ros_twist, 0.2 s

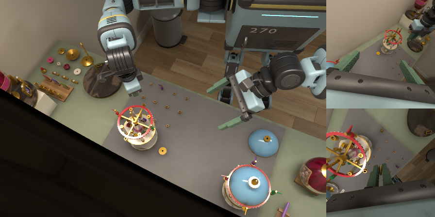R 377 -503 231, 0 0 -100, -85 -53 0, 11. L 477 -208 367, 26 -72 -64, -94 -34 -1, 110. Base. Camera 791 -258 1051, -39 -14 -91, -14 99 -9

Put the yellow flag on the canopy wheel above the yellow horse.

right_twist: {linear: {x: 0.191, y: -0.004, z: 0.194}, angular: {x: 0.01, y: 0.01, z: 0.86}}
right_gripper: {position: 0.008}
left_twist: {linear: {x: 0.000, y: 0.000, z: 0.000}, angular: {x: 0.00, y: 0.00, z: 0.00}}
left_gripper: {position: 0.110}
cmd_vel: {linear: {x: 0.000, y: 0.000}, angular: {z: 0.00}}
